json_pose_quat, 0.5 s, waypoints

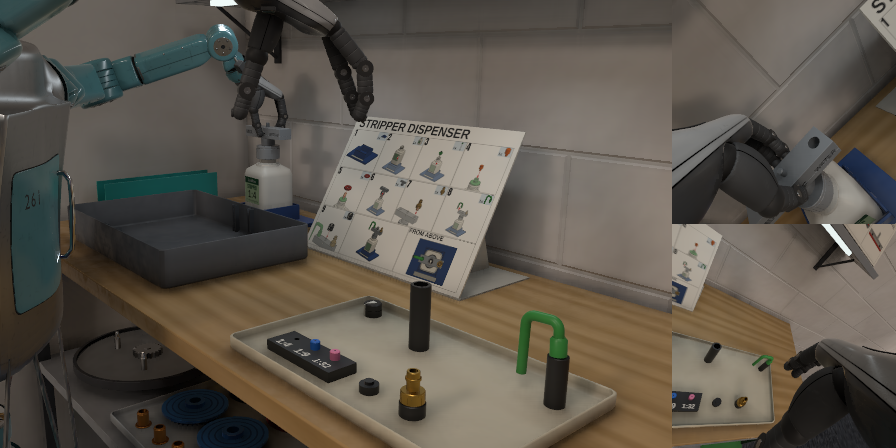R 502 -280 334, 0 0 -100, 100 0 0, 96, tips 15 -12 123, 21 106 124, 4 106 125. L 470 626 221, 0 0 -100, -85 -52 0, 28, tips 17 -25 124, 23 -69 125, 6 -67 125. Base. Camera 470 -975 381, 10 97 -23, 100 -10 1
{"right": {"position": [0.502, -0.280, 0.334], "rotation": [0.000, -0.707, -0.707, 0.000], "gripper": 0.096, "thumb": [0.015, -0.012, 0.123], "index": [0.021, 0.106, 0.124], "middle": [0.004, 0.106, 0.125]}, "left": {"position": [0.470, 0.626, 0.221], "rotation": [0.001, 0.872, -0.489, 0.000], "gripper": 0.028, "thumb": [0.017, -0.025, 0.124], "index": [0.023, -0.069, 0.125], "middle": [0.006, -0.067, 0.125]}, "base": [0.000, 0.000, 0.000]}

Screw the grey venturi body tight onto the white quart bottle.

{"right": {"position": [0.502, -0.281, 0.334]}, "left": {"rotation": [-0.001, 0.819, -0.574, 0.003], "gripper": 0.013, "thumb": [0.014, -0.056, 0.113], "index": [0.022, -0.054, 0.121], "middle": [0.006, -0.053, 0.120]}}
